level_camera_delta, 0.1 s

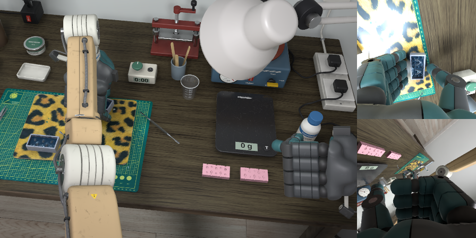R 226 674 401, -90 37 24, -42 -53 -73, 51, tips 0 -106 175, 43 -29 118, 14 -29 118, -14 -29 118, -43 -29 118. L -199 820 678, 0 100 4, 33 -4 94, 55, tips 0 42 180, 43 -39 183, 14 -39 183, -14 -39 183, -43 -39 183. Camera 855, 3 80 60, 100 -4 0

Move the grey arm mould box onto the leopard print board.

R500500500500500500501t500500499i500500500m500500500r500500500l500500500 L499495500501500501502t500502500i500498501m500498501r500498501l500491501
